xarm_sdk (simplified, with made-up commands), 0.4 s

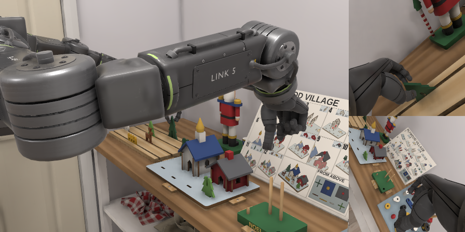R 501 -400 1047, 0 0 -100, 83 56 0, 24, tips 13 14 91, 14 65 91, 5 36 62, -9 34 55, -18 33 50. L 647 460 852, 4 0 -100, -98 -19 -4, 20, tips 13 -23 104, 20 -56 105, 5 -56 105, -8 -34 56, -18 -33 50. Base. Camera 114 -908 1280, 35 90 -27, 93 -38 -4
right.set_servo_cartesian([500.9, -399.8, 1047.0, -179.7, 0.0, 124.1])
right.set_gripper_position(257)
right.move_thumb(13.2, 13.5, 91.0)
right.move_index(13.5, 64.8, 91.1)
right.move_middle(5.4, 36.3, 61.9)
right.move_ring(-8.6, 33.5, 55.4)
right.move_little(-18.1, 32.7, 49.7)
left.set_servo_cartesian([646.6, 460.5, 852.3, -177.8, -0.2, -79.2])
left.set_gripper_position(211)
left.move_thumb(12.9, -23.1, 104.1)
left.move_index(19.6, -55.5, 105.1)
left.move_middle(5.2, -55.9, 104.9)
left.move_ring(-8.0, -33.7, 55.6)
left.move_little(-18.2, -33.3, 49.6)
base.move(0.0, 0.0, 0.0)

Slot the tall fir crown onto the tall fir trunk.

right.set_servo_cartesian([500.6, -399.9, 1047.1, -179.7, 0.0, 124.1])
right.set_gripper_position(259)
right.move_thumb(13.1, 13.5, 91.0)
right.move_index(13.6, 64.9, 91.1)
right.move_middle(5.4, 36.5, 61.7)
right.move_ring(-8.7, 33.5, 55.4)
right.move_little(-18.0, 32.7, 49.4)
left.set_servo_cartesian([646.6, 460.5, 846.3, -177.6, -0.1, -79.2])
left.set_gripper_position(188)
left.move_thumb(12.9, -25.1, 104.1)
left.move_index(19.6, -53.5, 105.1)
left.move_middle(5.2, -53.8, 104.9)
left.move_ring(-8.0, -33.7, 55.2)
left.move_little(-17.9, -33.1, 49.0)
